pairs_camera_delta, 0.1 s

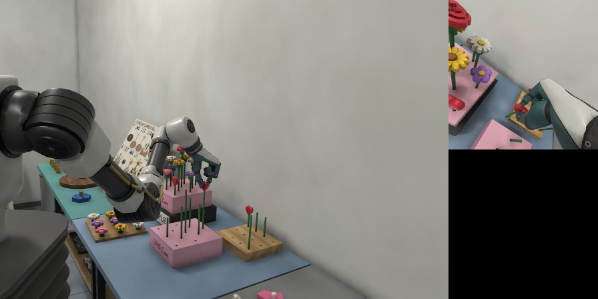R -65 116 1271, -5 97 22, 81 -10 58, 1, tips 15 35 124, 16 58 126, 6 44 66, -10 41 59, -21 40 54. Base. Camera 587, 5 -97 -22

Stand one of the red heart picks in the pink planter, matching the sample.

position x=-44 y=-2 z=-32 rotation rx=-0.2 ry=+0.5 rz=+0.2 grip=-1 thumb thumb_x=+1 thumb_y=+7 thumb_z=-2 index index_x=+1 index_y=-6 index_z=-2 middle middle_x=+0 middle_y=+0 middle_z=+0 ring ring_x=+0 ring_y=+0 ring_z=+0 little little_x=+1 little_y=+0 little_z=+1
